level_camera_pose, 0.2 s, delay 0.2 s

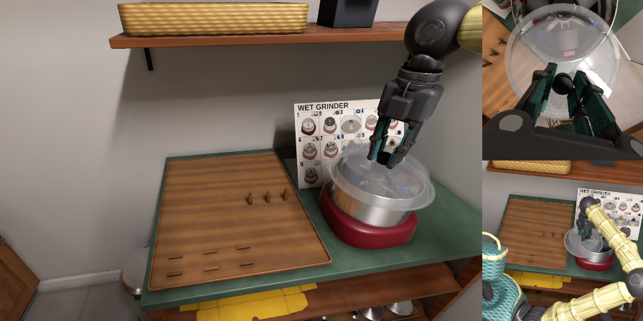R 311 272 429, 0 100 0, 63 0 -78, 28. Base. Head 8 34. Camera 567, 0 56 83, 100 0 0
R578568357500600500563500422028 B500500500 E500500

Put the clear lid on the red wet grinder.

R592569377501600500563500422000
